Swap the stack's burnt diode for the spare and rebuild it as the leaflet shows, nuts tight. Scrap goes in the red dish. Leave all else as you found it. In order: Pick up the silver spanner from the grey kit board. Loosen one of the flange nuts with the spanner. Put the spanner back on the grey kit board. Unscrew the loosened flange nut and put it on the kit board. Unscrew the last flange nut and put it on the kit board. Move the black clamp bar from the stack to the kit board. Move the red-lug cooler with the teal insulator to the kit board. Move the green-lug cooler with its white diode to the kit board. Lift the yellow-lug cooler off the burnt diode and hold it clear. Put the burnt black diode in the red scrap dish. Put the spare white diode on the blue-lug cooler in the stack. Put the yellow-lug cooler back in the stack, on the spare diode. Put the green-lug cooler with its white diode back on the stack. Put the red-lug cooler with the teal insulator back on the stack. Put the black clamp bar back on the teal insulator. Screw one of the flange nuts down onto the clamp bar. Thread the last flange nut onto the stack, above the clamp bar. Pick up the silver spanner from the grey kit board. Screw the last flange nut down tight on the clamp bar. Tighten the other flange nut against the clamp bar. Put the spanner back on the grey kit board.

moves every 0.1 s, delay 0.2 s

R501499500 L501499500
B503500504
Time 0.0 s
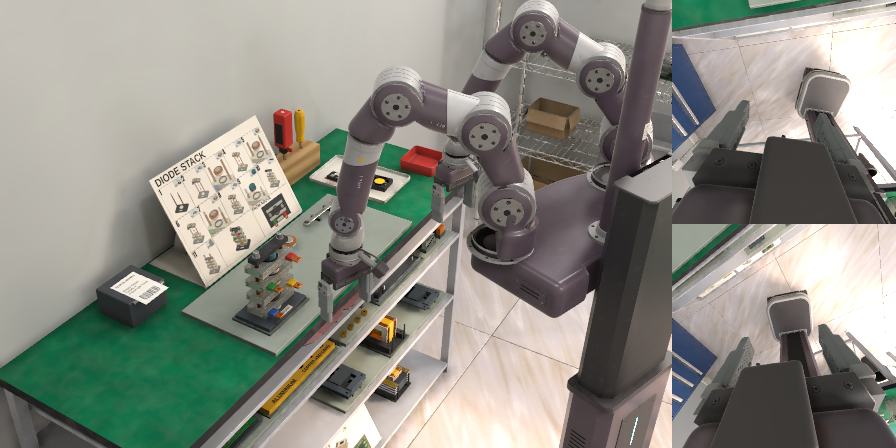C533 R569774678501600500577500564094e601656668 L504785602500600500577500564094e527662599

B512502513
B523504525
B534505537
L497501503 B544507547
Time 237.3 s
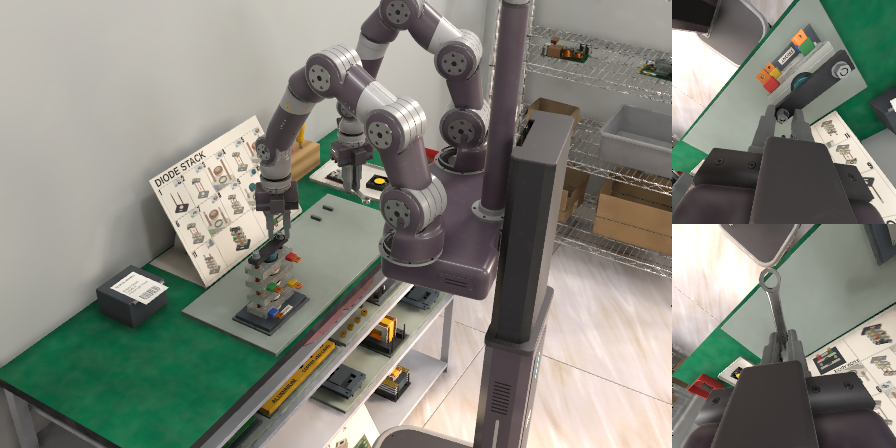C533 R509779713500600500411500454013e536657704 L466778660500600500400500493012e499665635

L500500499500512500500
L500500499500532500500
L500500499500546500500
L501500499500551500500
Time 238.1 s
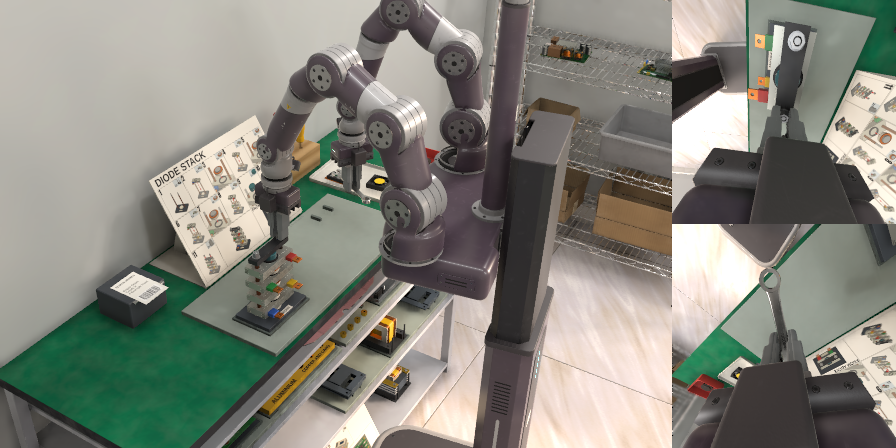C533 R509779713500600500411500454013e536658704 L466778661500600500430500571012e499665635

L501500499500551500500
L501500499500551499500
L501500499500552499500
L501500498500552500500
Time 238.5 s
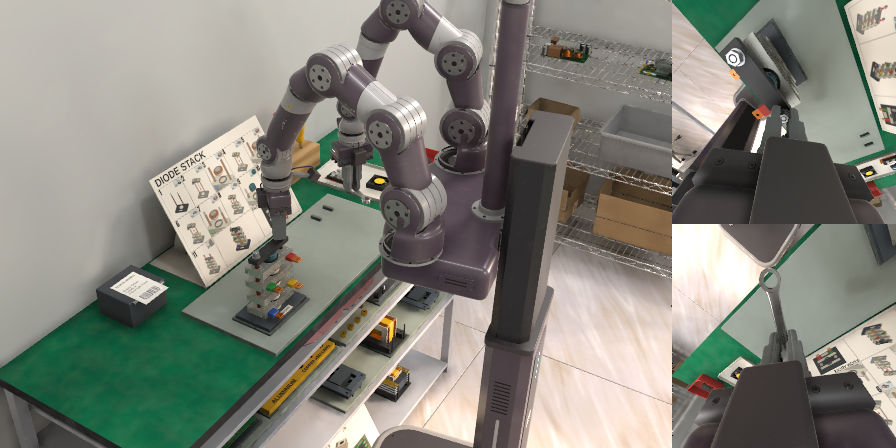C533 R509779713500600500411500454013e536657704 L466778661500600500497500600012e499665635

L501500498500552500500
L501500498500552500500
L501500498500552500500
L501500498500552500500
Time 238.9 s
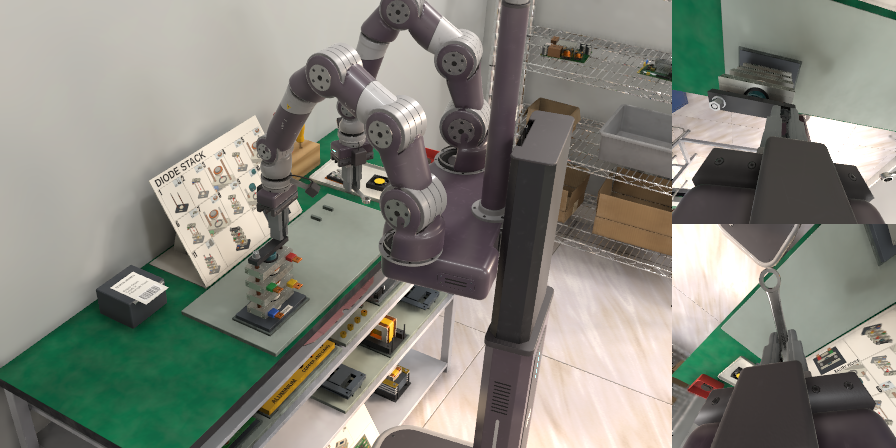C533 R509779713500600500411500454013e536657704 L466778661500600500567500574012e499665635

L501500498500552500500
L501500498500552500500
L500500498500541500500
L500500499500521500500
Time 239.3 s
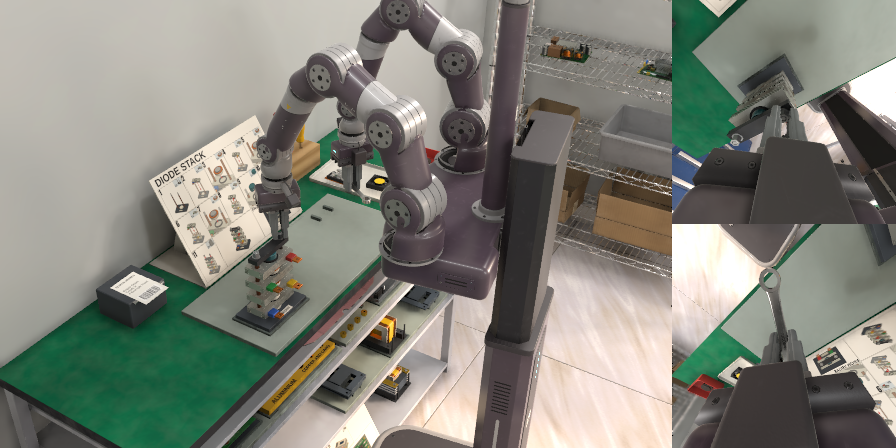C533 R509779713500600500411500454013e536657704 L466778661500600500600500509013e499665635

hold
hold
L501500500500500500540
L501500500500500500540
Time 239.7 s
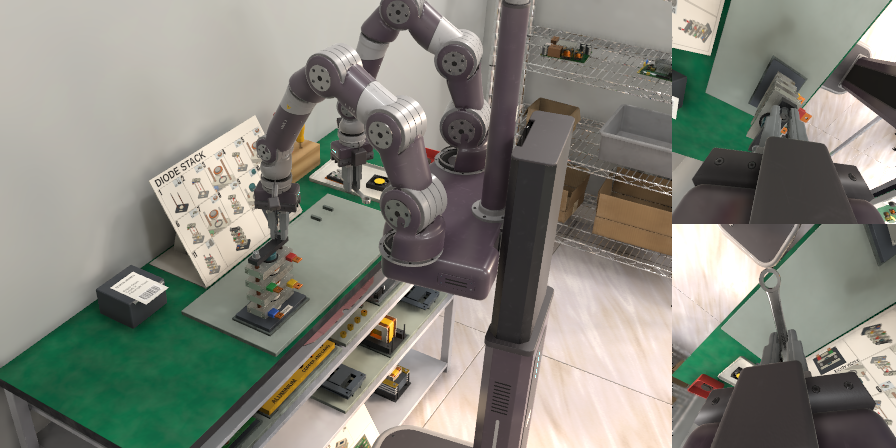C533 R509779713500600500411500454013e536658704 L466778660500600500598500481014e499665635

L500499500500500500528
hold
L501499499
hold
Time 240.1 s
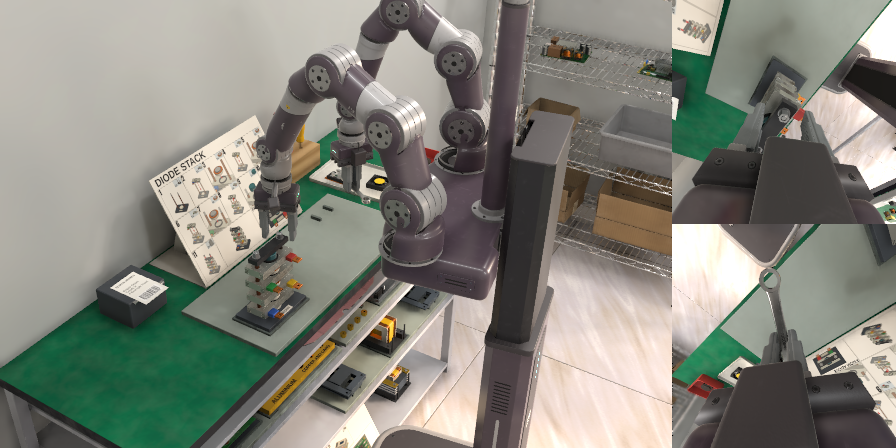C533 R509779713500600500411500454013e536657704 L466779661500600500598500481060e499666635

hold
hold
R500499498 L501497500
R497497490500499501500 L501488499
R492495479500498501500 L501479497
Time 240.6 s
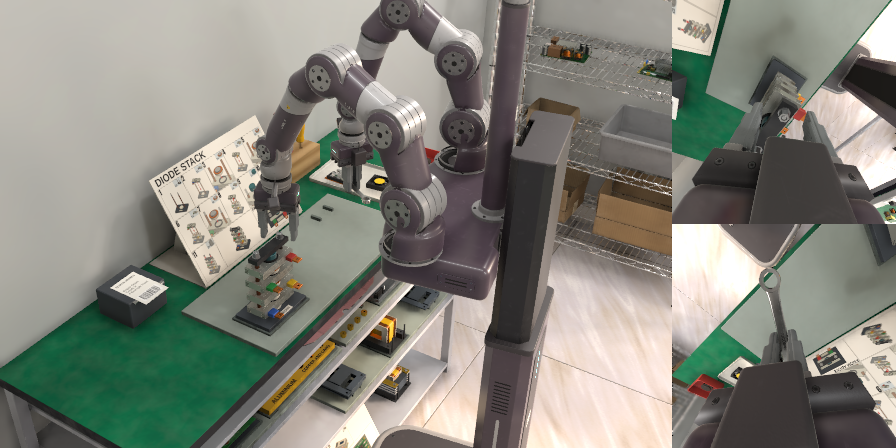C533 R509779713500600500411500454013e536657704 L466779660500600500598500481060e499665635

R487492465500497500500 L501475486
R483490454499496500500 L499475473
R481489448499495500500 L498482459
R480489447499495500500 L498490449
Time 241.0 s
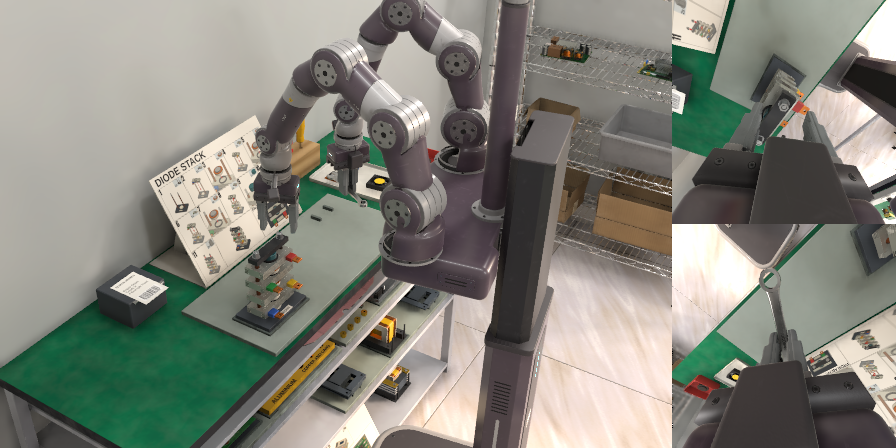C533 R505777702500600501413501451013e535656696 L466770657500600500598500481060e503659629

R480489447499495500500 L497495445
R480489448498496500500 L497496445
R480490448498496500500 L498496444
R480491448499495500500 L499497444
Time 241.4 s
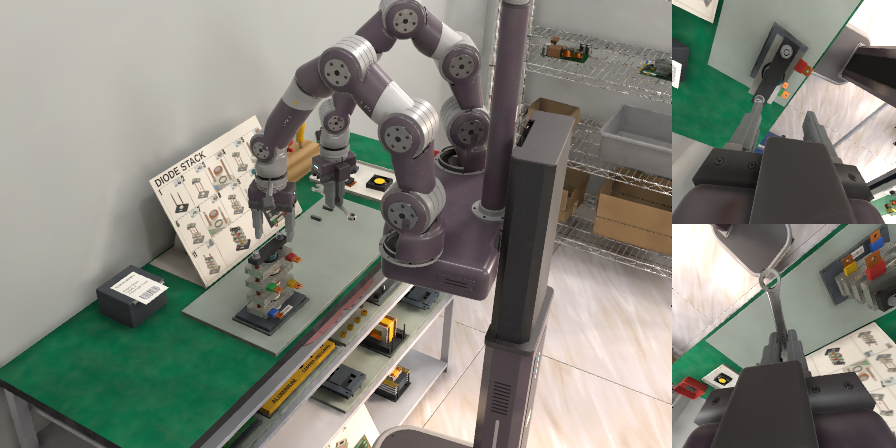C533 R496772680500600502416501445013e534657684 L464766636500600501598500481060e506655617

R480493448499495500500 L498497444
R480497448498495501500 L498497444
R480501448498495501500 L498496445
R480505449499495500500 L498496445
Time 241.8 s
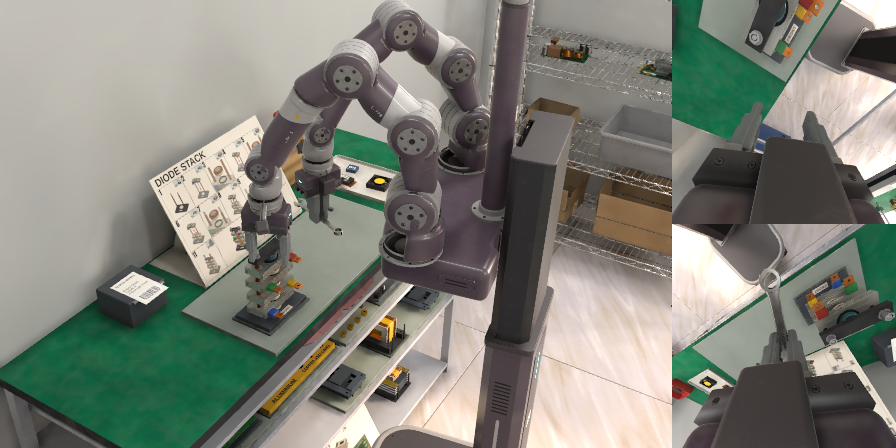C533 R487769658500600501420501440013e530661674 L463765612500600501598500481060e507654607

R480510450499496500500 L498497446
R481514451499496501500 L498497449
R483516456499496501500 L499497460
R487515465499496501500 L499498473
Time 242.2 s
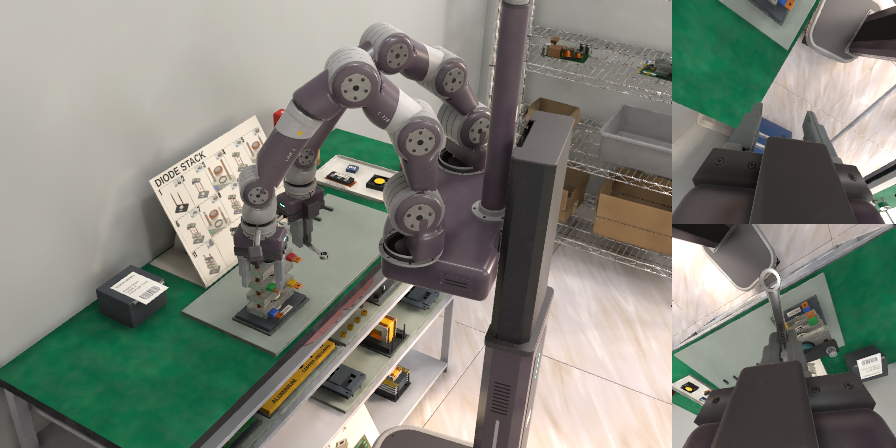C533 R478773637501600501424501435013e523671661 L462764589500600501598500481060e506654597

R493510481 L501499486
R498503494
hold
hold
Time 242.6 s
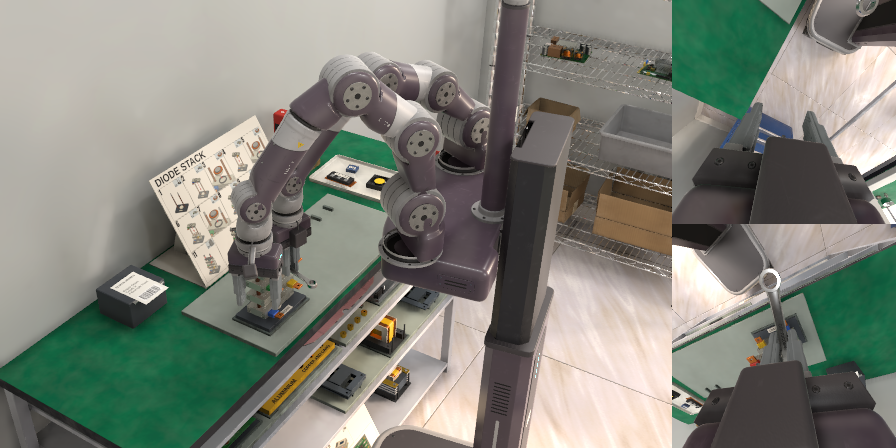C533 R473778624500600501427501431013e519678655 L461763578500600500598500481060e506654594

L501499500
hold
hold
hold
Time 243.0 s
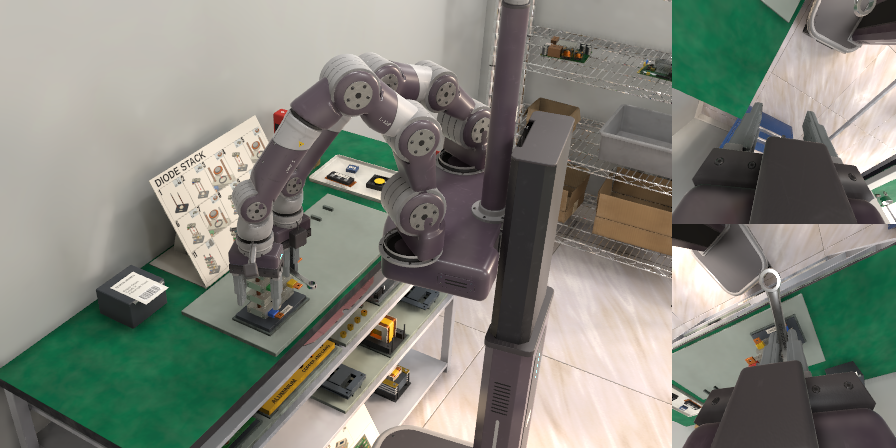C533 R474778624500600500427500431013e519679655 L461763579500600499598500481060e506654594

hold
hold
hold
R501499502 L501499502
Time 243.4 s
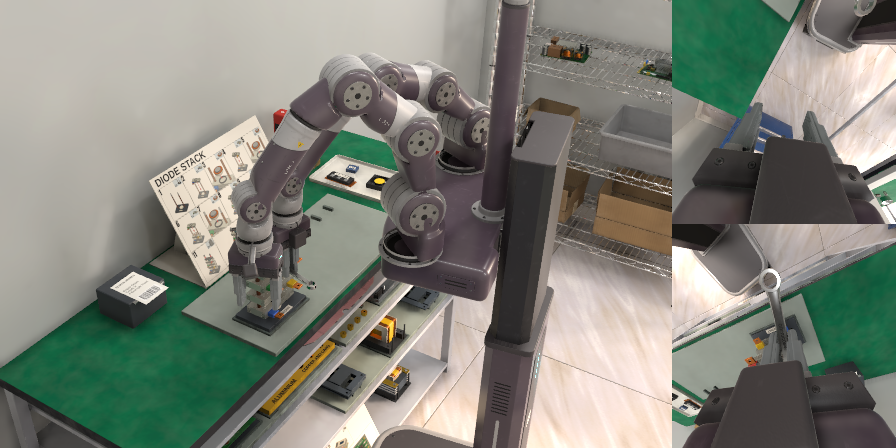C533 R474778624500600500427500431013e519678655 L461763579500600499598500481060e506654594

hold
hold
L502498501
hold
R502499501500499500500
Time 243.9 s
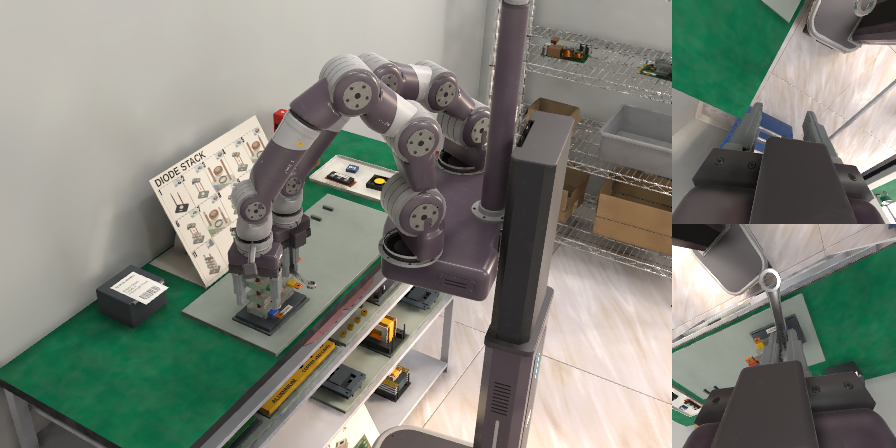C533 R473778625500600500427500431013e519678656 L461763579500600499598500481060e506654595

R502500504500496500500
R502502508499492500500
R502503510499491500500
R502502509500492500500
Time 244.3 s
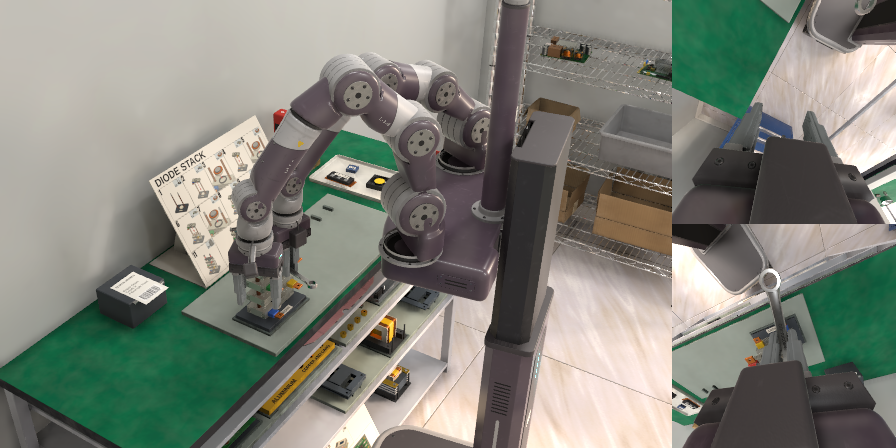C533 R474779626500600500430500428013e519678656 L461763579500600499598500481060e506654595

R500501507500495500500
R497500505
R497499502
R497499499
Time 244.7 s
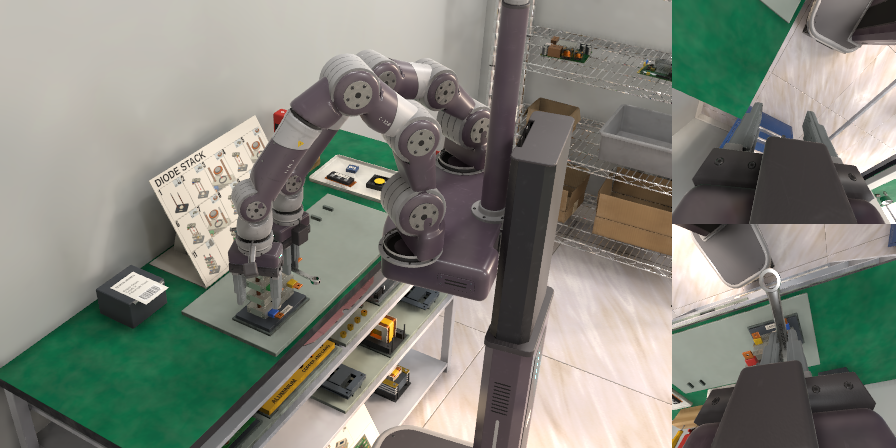C533 R473780629500600500438500422013e518678658 L461763579500600499598500481060e506654595

R495499497500506501500
R492499496500511501500
R491498498500511501500
R491498501500508501500
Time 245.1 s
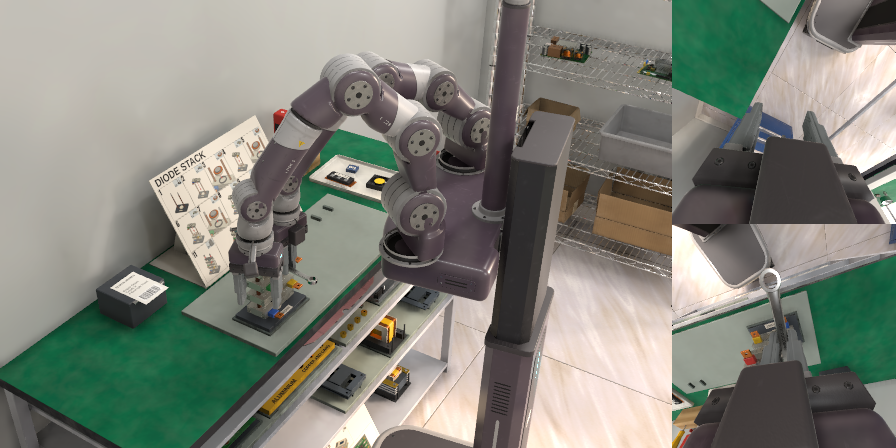C533 R472780628501600500432500426013e517680657 L462763579500600499598500481060e506654595

R494499503
R497500503
R500499502500501500500
hold
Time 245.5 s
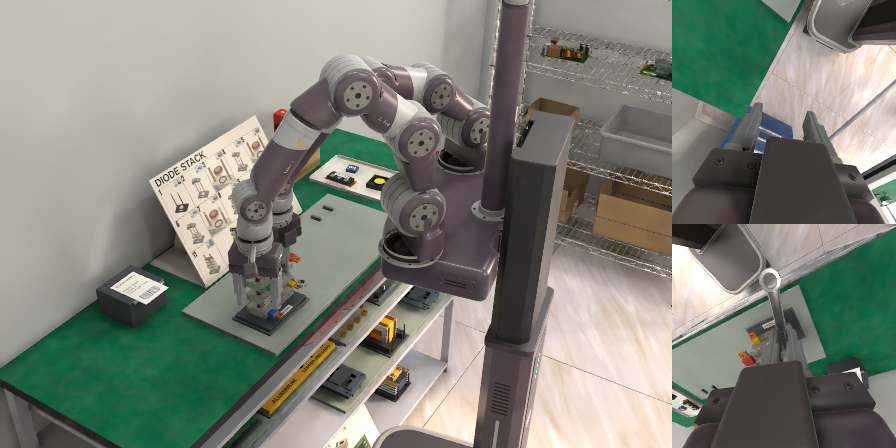C533 R468780628500600500426500433013e516681657 L461763579500600499598500481060e506654595

hold
hold
R498499499500506501500
R496499497500511501500
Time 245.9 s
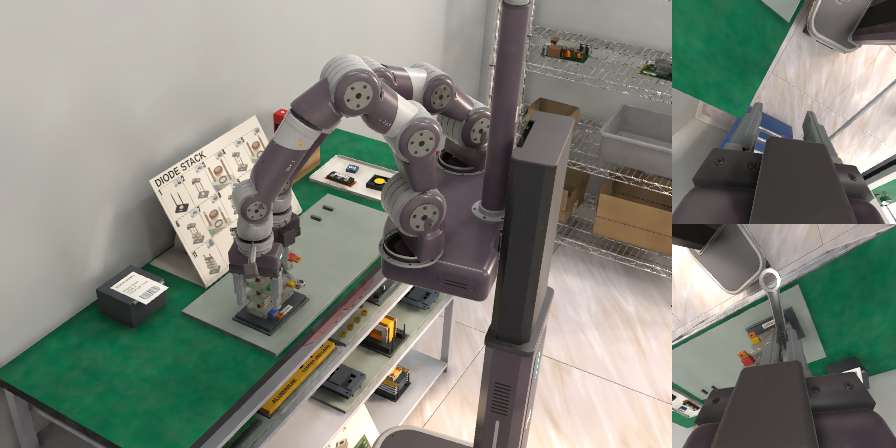C533 R468780628500600500425500433013e516681658 L461763579500600500598500481060e506654595

R497498498500509500500
hold
hold
hold
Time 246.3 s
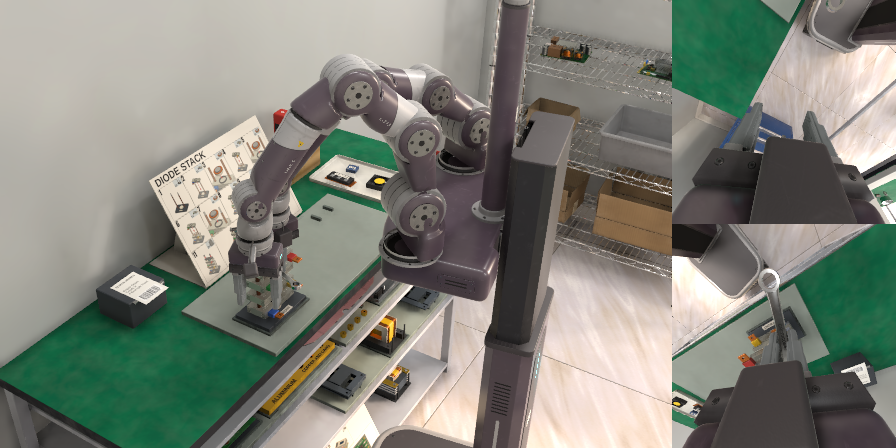C533 R467780627500600500420500440013e515682657 L462763579500600499598500481060e506654595

R499499500500503501500
R498499500500504501500
hold
hold
hold
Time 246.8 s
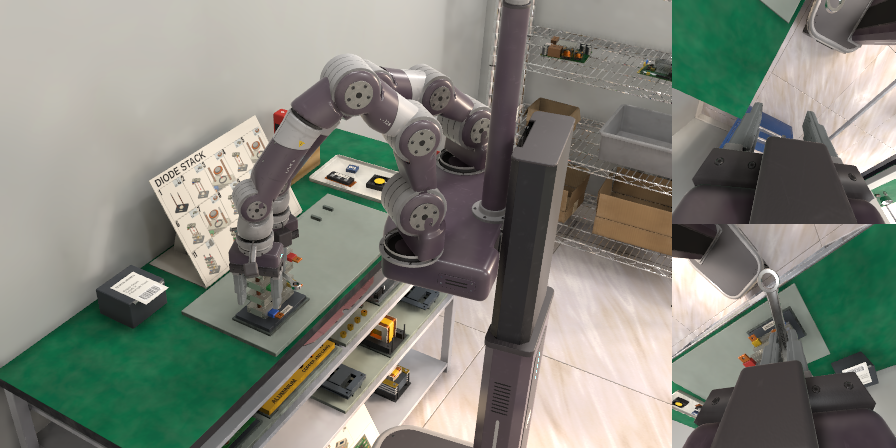C533 R467780627500600500419500441013e515683657 L462763579500600499598500481060e506654595

R501499502500499501500
R504499503499494501500
R509499500500494500500
R513498495
R516496491
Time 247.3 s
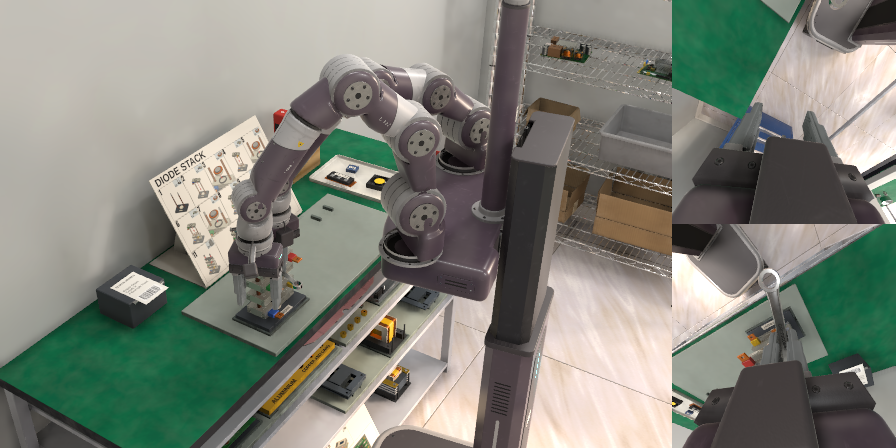C533 R468780627500600500423499436013e516681657 L461763579500600499598499481060e506654595

R516494491500498500500 L502499500
R513490496500495500500
R509485505500492500500
R513485519500486500500
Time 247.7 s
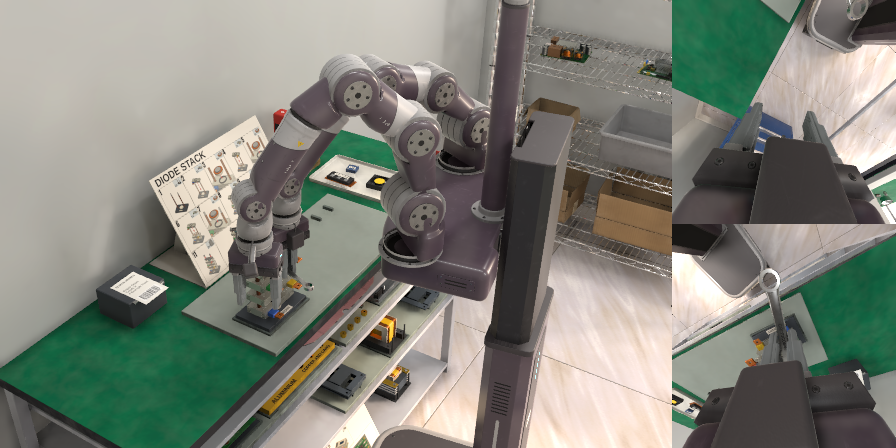C533 R474778624500600500426500433013e520678656 L462763579500600500598500481060e506654595

R517487530500483500500
R517492528500486499500
R514496521501490499500
R512500519501491500500
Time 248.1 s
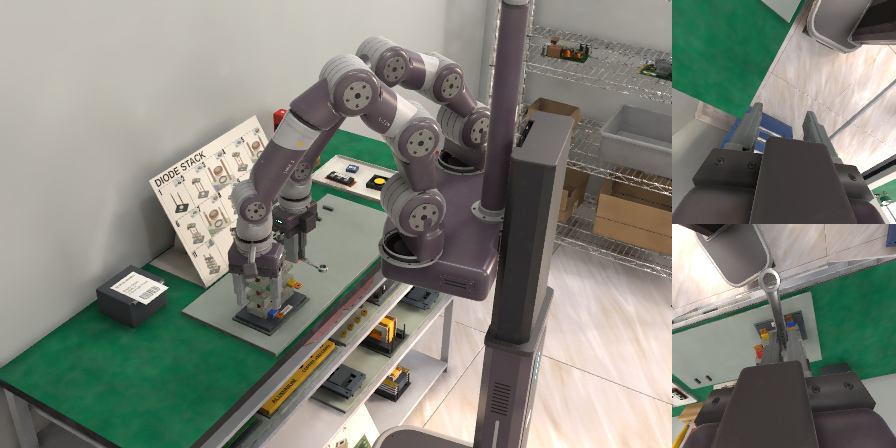C533 R479773634500600499441499419013e524670662 L461763579500600499598499481060e506654595

R513501522500490500500
R519504531500486500500
R523507538500483500500
R522509535501484500500
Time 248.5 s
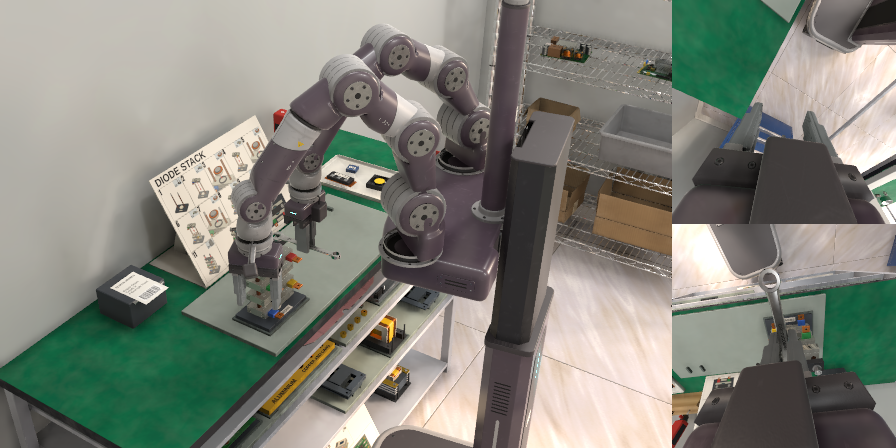C533 R485774644500600499455499411013e527665667 L461763579500600500598499481060e506654595

R517510527501487500500
R510506515
R504502505500498500500
hold
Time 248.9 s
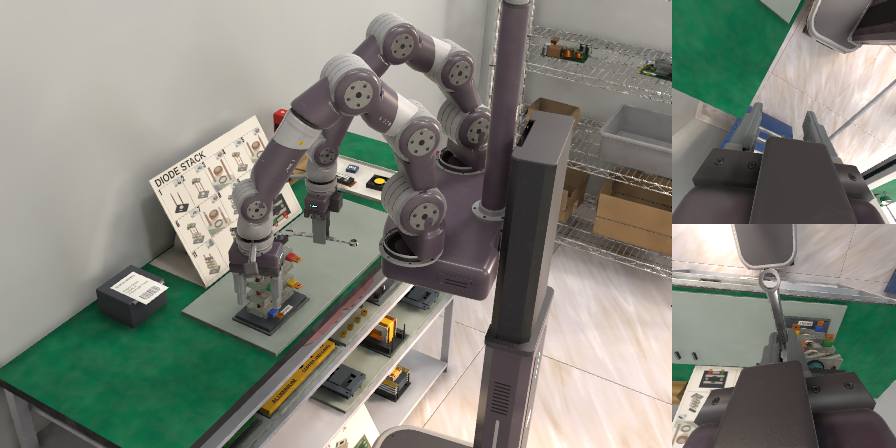C533 R492778655500600499472499404013e529664672 L462763579500600499598500481060e506654594

hold
hold
hold
hold
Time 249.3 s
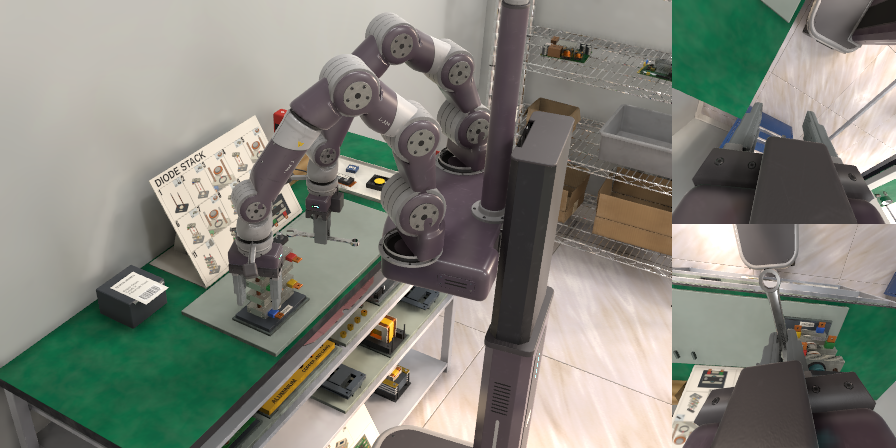C533 R492778655500600500473500404013e529664672 L461763579500600499598500481060e506654595

hold
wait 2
R497503501
R493506502501501500500
R492505502
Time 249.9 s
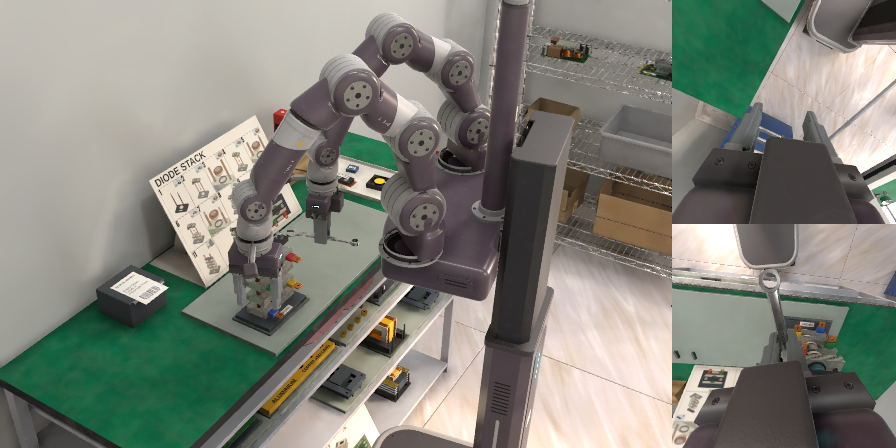C533 R491779655500600500473500404013e528664672 L462763579500600499598500481060e506654595

R494501502
R496499500
R496498497499501501500
R496499495500506500500
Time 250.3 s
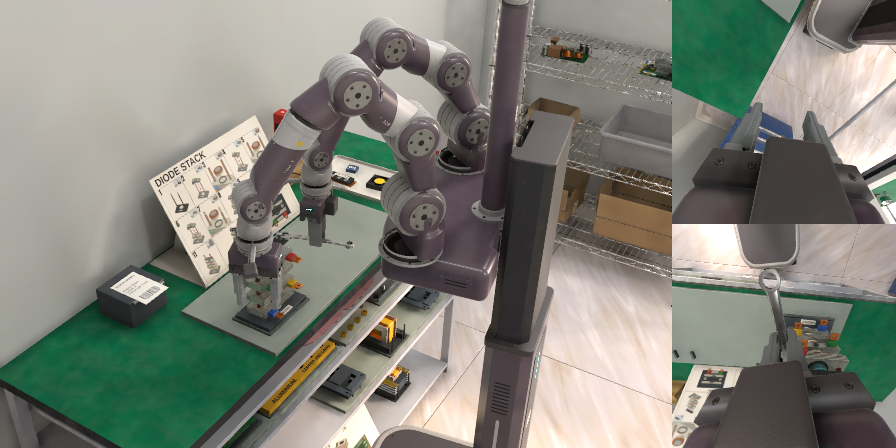C533 R488780656500600501471501404013e525666672 L461763579500600499598500481060e506654595

R494499493500511500500
R492499494499511501500
R491499497499507501500
R494499500499503501500
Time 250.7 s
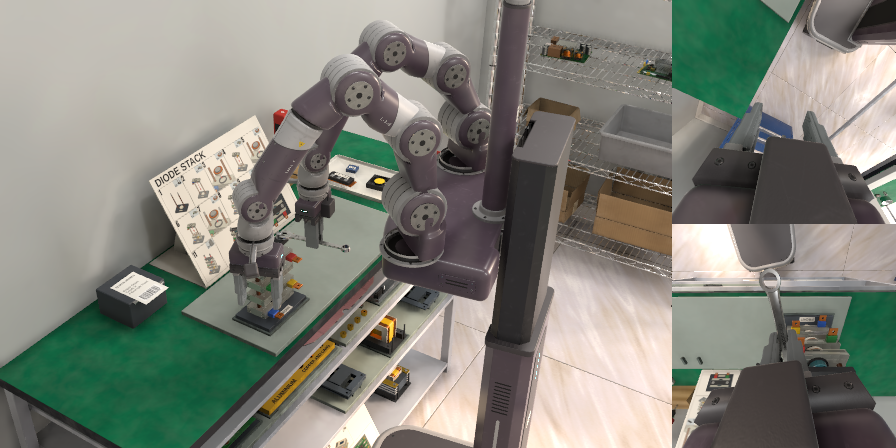C533 R486780653501600501458501409013e524667670 L462763579500600500598500481060e506654594

R497499501
R500499501
hold
hold
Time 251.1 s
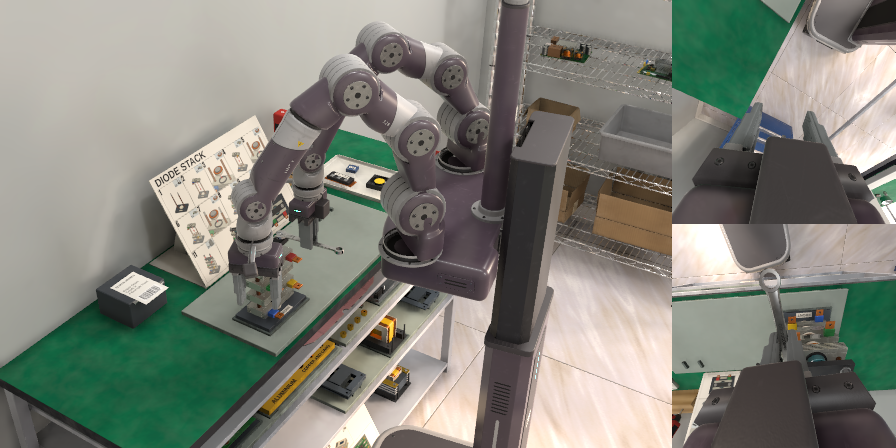C533 R484780653500600500456500410013e523668670 L462763579500600499598500481060e506654595

hold
R498499498500506500500
R497499495500511500500
R498499496500508500500
R499499499
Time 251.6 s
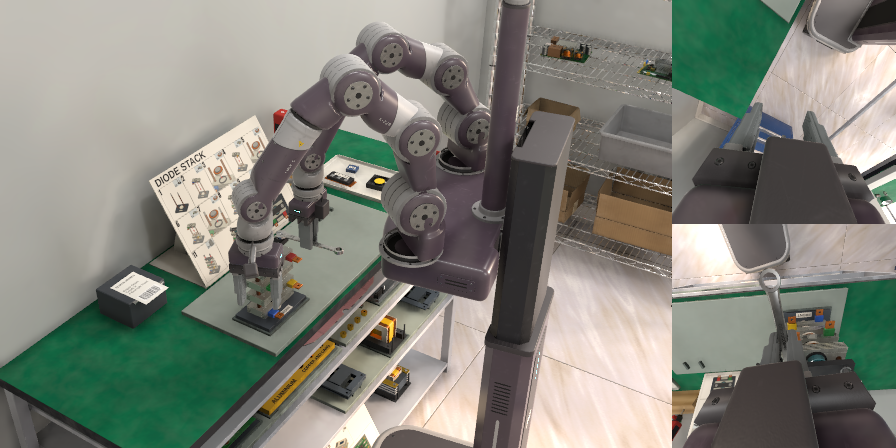C533 R484780652501600500451501413013e523668670 L462763579500600499598500481060e506654595

hold
R499499499500503501500
hold
hold
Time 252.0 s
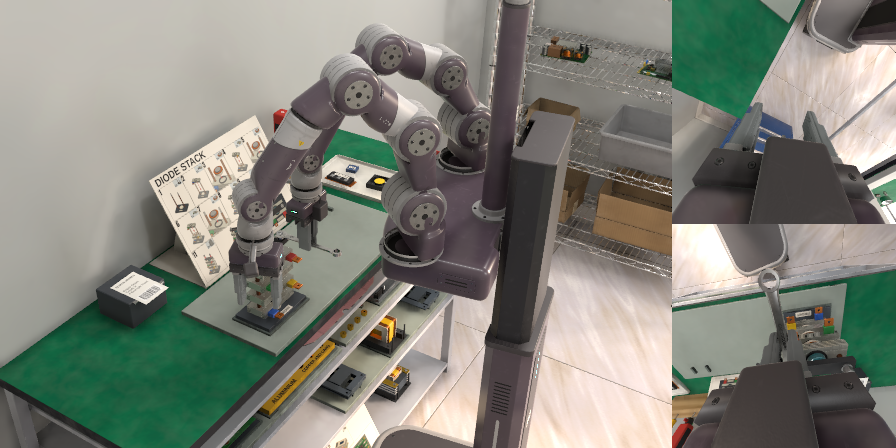C533 R484780652501600500448501414013e523669669 L462763579500600499598500481060e506654595

R499499499499503501500
R498499498499504501500
hold
R498499498500504501500
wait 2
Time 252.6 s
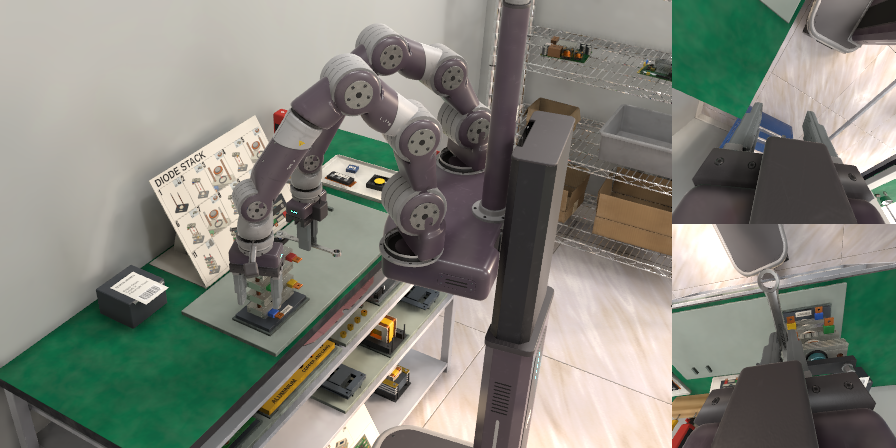C533 R483780652501600501448501415013e523669669 L462763579500600499598500481060e506654595

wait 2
R501499501499499501500
R504499503499494501500
R510499502500494500500
R516498499
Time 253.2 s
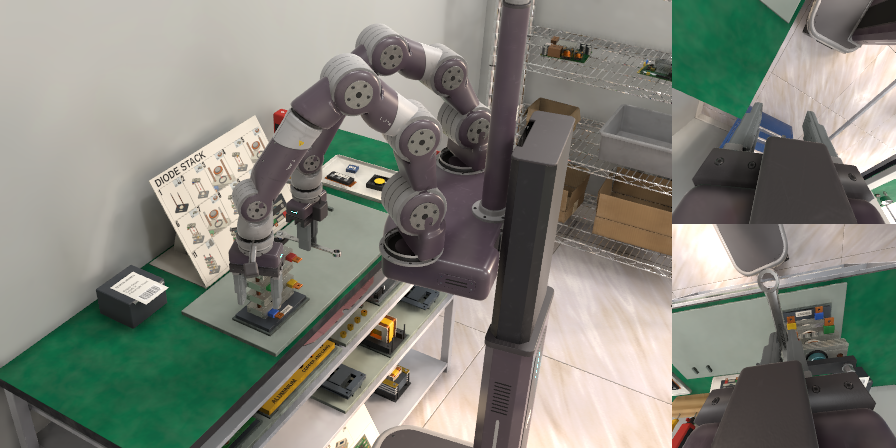C533 R484780652500600500449500414013e524668670 L462763579500600499598500481060e506654594

R518496497500501500500
R517494499500503500500
R511491512500508500500
R504489528500514500500
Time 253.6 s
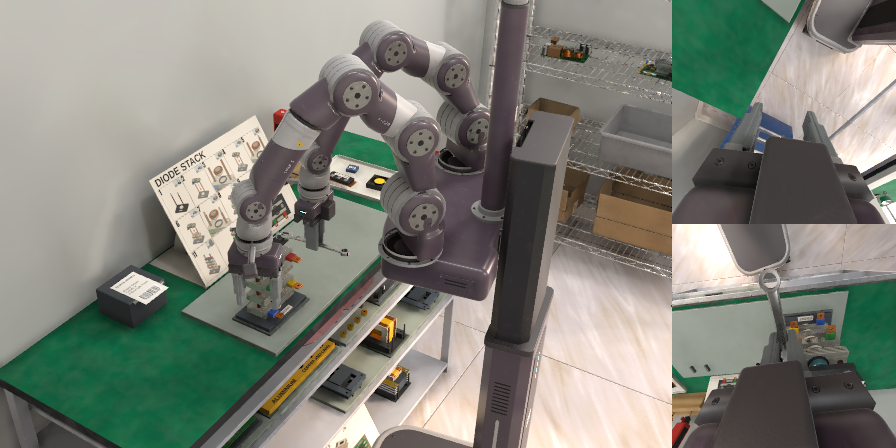C533 R489779651500600500451500413013e527665669 L461763579500600499598500481060e506654595

R501490543500519500500
R501493552500521500500
R501496549500519500500
R501498540501515500500
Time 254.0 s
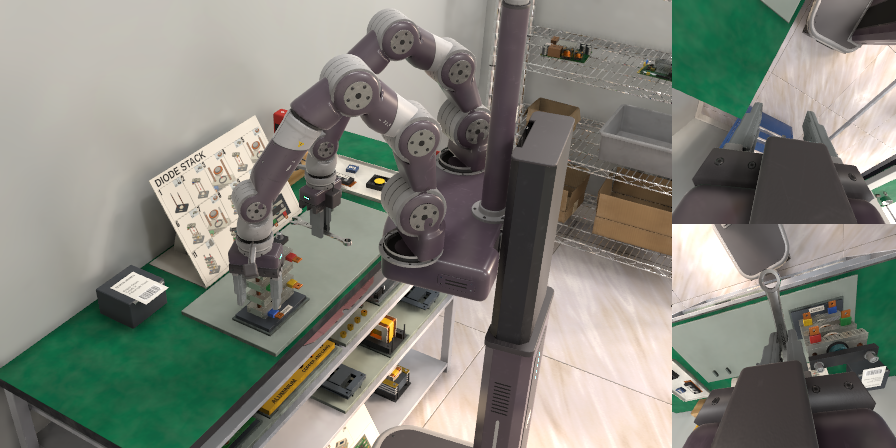C533 R491775664500600500433499425013e530661679 L461763579500600500598500481060e506654595

R501500530501511499500
R501500526501509500500
R500502534501513500500
R500505546501517500500
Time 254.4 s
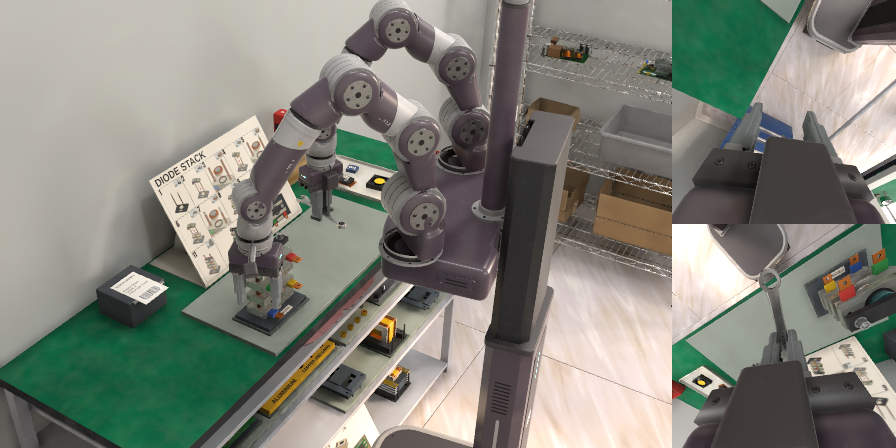C533 R491775680501600499419500441013e529660687 L461763579500600499598500481060e506654594

R501510555501520500500
R501514557501522500500
R501518555501523500500
R501522554501523500500
